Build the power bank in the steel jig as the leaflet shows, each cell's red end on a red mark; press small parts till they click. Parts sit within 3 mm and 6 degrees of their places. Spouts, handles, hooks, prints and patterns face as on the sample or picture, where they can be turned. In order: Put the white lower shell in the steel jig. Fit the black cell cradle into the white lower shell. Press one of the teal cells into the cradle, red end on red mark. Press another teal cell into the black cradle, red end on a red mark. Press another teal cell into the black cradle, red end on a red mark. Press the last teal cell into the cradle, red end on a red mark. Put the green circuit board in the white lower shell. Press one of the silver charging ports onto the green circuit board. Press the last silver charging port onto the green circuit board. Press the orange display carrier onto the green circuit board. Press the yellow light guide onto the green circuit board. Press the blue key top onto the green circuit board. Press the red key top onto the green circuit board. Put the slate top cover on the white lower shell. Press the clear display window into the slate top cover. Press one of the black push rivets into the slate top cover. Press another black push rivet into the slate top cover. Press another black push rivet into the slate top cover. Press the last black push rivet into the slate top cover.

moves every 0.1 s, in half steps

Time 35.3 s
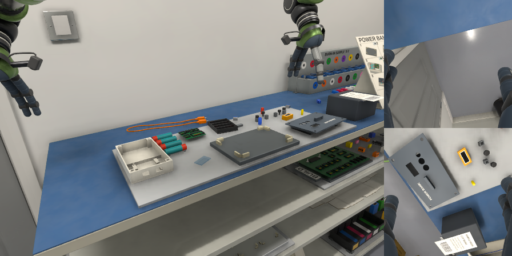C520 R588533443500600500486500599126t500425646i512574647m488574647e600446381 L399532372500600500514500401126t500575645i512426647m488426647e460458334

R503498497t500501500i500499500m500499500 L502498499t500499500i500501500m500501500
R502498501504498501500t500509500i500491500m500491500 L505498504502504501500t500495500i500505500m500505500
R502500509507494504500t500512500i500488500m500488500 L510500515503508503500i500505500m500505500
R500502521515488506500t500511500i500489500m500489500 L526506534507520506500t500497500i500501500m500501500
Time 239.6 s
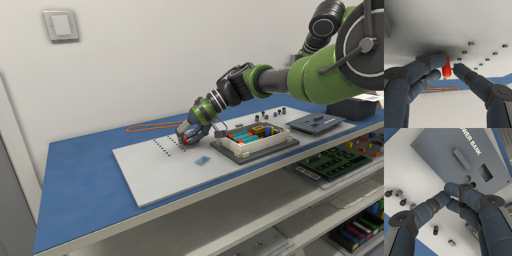C520 R588549439500600500497500400000t500494645i512504646m488503646e661503377 L489567410451579538423482439013t500516646i512489645m488483647e557503321

Li500490502m500499500
Li500490502
L501500498i500490502m500501499
Li500490502
Li500490503
hold
L503500500
L503490500i500490503
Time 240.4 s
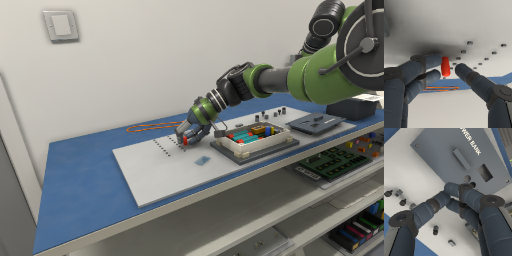C520 R588549439500600500497500400000t500494645i512504646m488503646e661503377 L489567410451579538423482439017t500518646i512484645m488484646e557503321

L503476500
L500462500501498496500
L499452502498498489500i500501500
L492460504495494469500i500507499
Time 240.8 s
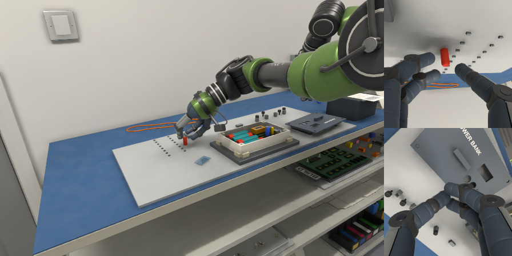C520 R588549439500600500497500400000t500494645i512504646m488503646e661503377 L489562410453580537423483438021t500518646i512475648m488484646e557503321

L488474506488488448500i500508499
L484488513483484430500
L482494515478482419500i500503499
L485494514480486427500
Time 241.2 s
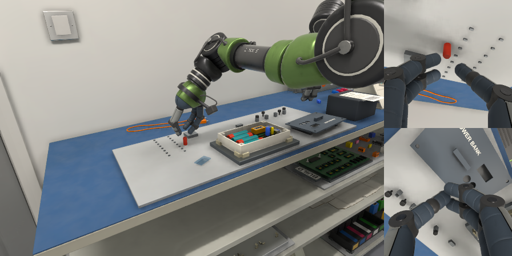C520 R588549439500600500497500400000t500494645i512504646m488503646e661503377 L487560411479594528426504433017t500518646i512483647m488484646e553503332

L489494509483488444500
L495494504490494466500
L499496502494496484500
L501496498
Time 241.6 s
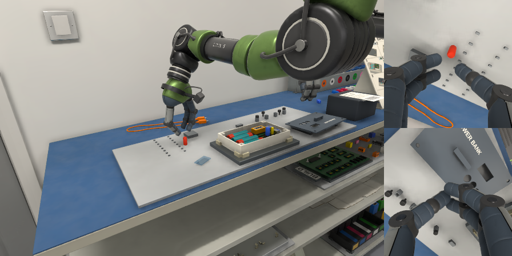C520 R588549439500600500497500400000t500494645i512504646m488503646e661503377 L486559413502598520432516429017t500518646i512484647m488484646e546502343

hold
hold
hold
hold
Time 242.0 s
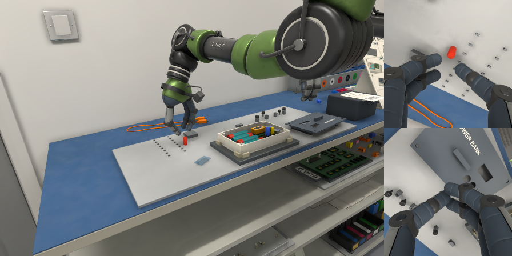C520 R588549439500600500497500400000t500494645i512504646m488503646e661503377 L486559413504598519433517428017t500518646i512484647m488484646e545502343

hold
hold
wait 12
L501502498500492500500
L501506498500482500500
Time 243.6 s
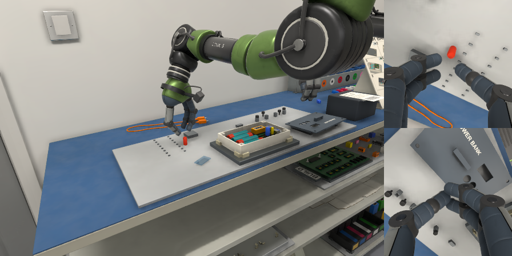C520 R588549439500600500497500400000t500494645i512504646m488503646e661503377 L486559413503598519433517428017t500518646i512484647m488484646e545502343

L501510498500470500500
L500512497499460502500
L500516497499456502500
L501522496500456500500
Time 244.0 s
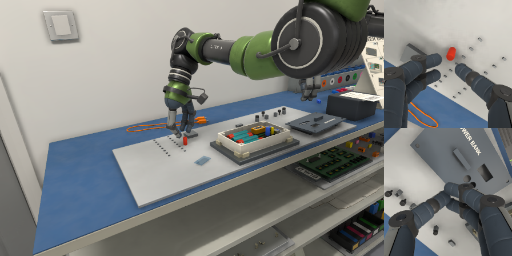C520 R588549439500600500497500400000t500494645i512504646m488503646e661503377 L486561413499598519448516416017t500518646i512484647m488484646e544502345

L501528496500466500500
L502530497500478500500
L501522498
hold
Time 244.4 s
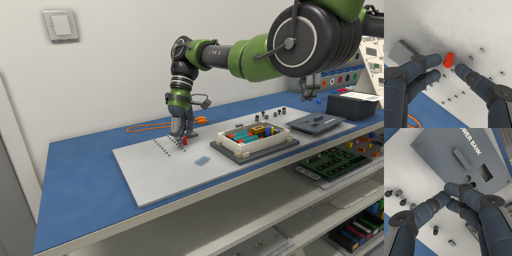C520 R588549439500600500497500400000t500494645i512504646m488503646e661503377 L486566412496598519462516409017t500518646i512484647m488484646e543502347

L501504498
Lt500495500i500504500m500503500
Lt500494500i500505500m500504500
Lt500494500i500505500m500504500
